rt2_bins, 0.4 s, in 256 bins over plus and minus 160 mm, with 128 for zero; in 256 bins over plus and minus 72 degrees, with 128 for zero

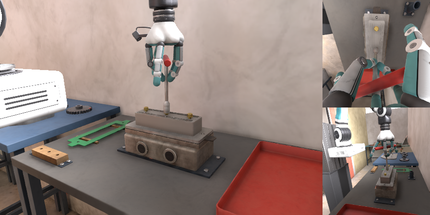R 466 -145 249, 0 0 -100, 61 -79 0, 3, tips 0 -9 146, 95 -31 142, 5 7 146, -7 9 147, -97 -31 142. Camera -114 -528 350, 79 55 -27, 56 -83 -4

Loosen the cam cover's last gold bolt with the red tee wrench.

0 128 129 129 128 129 141 250 128 128 128 125 128 130 128 128 128 128 128 128 128 128 128
